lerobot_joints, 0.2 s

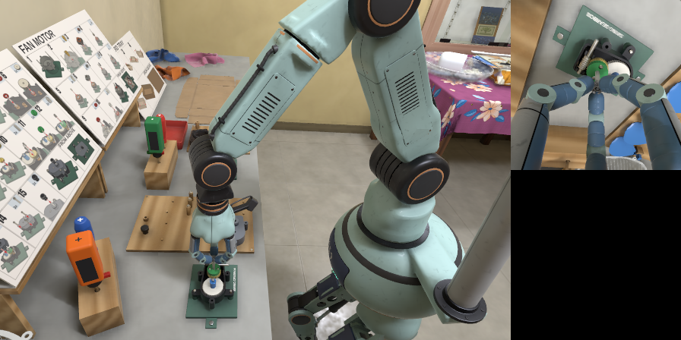R joints -12 17 121 -3 35 -75, 384 86 102, -1 0 -100, 1 100 0, 8, tips 0 -11 147, 10 7 146, -11 7 146. Torso joints 276. Base. Camera 357 527 671, -9 -80 -60, -100 5 8
{"j1.pos": -12.1, "j2.pos": 17.2, "j3.pos": 120.5, "j4.pos": -2.6, "j5.pos": 35.0, "j6.pos": -75.2, "grip.pos": 5, "thumb_x.pos": 0.0, "thumb_y.pos": -10.9, "thumb_z.pos": 146.8, "index_x.pos": 10.4, "index_y.pos": 6.5, "index_z.pos": 146.1, "middle_x.pos": -10.6, "middle_y.pos": 6.7, "middle_z.pos": 146.5, "t1.pos": 276.3, "forward.pos": 0.0, "left.pos": 0.0, "turn_left.pos": 0.0}

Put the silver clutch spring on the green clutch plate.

{"j1.pos": -12.0, "j2.pos": 19.3, "j3.pos": 121.0, "j4.pos": -2.8, "j5.pos": 32.4, "j6.pos": -75.1, "grip.pos": 0, "thumb_x.pos": 0.0, "thumb_y.pos": -8.0, "thumb_z.pos": 145.7, "index_x.pos": 5.5, "index_y.pos": 4.1, "index_z.pos": 143.6, "middle_x.pos": -6.6, "middle_y.pos": 4.4, "middle_z.pos": 144.7, "t1.pos": 276.3, "forward.pos": -0.1, "left.pos": 0.0, "turn_left.pos": 0.0}
